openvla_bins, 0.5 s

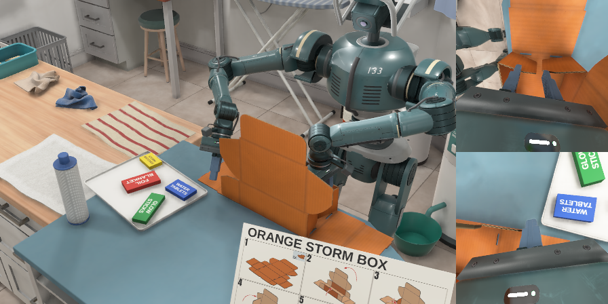R -46 77 1722, -19 98 0, -93 -18 33, 0. L 272 125 1580, 13 78 61, -78 47 -43, 43. Base. Camera 1086, -4 -83 -55

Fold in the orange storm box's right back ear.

138 131 123 128 128 128 0 128 128 128 128 128 128 99 128 128 128
